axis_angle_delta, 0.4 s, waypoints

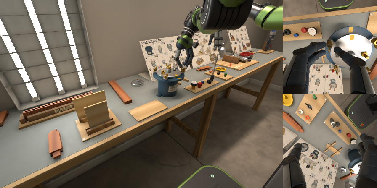R 463 -336 242, 0 0 -100, -74 67 0, 126, tips 0 -80 142, 12 79 144, -12 79 144. L 454 -64 182, -1 -6 -100, 19 98 -7, 19, tips 0 18 146, 12 -18 146, -12 -17 147. Base. Camera -44 535 428, 73 -46 -50, -55 -83 -4

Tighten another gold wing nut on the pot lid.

right position: 0.0 0.0 0.0; thumb: 0.0 -0.1 0.0; index: 0.0 0.0 0.0; middle: 0.0 0.0 0.0
left position: -0.1 0.0 -2.5; rotation: 0.10 0.14 0.98 0.6; gripper: 1.8; thumb: 0.0 0.0 -0.1; index: 0.0 0.0 0.0; middle: 0.0 0.1 0.0
base: 0.0 0.0 0.0
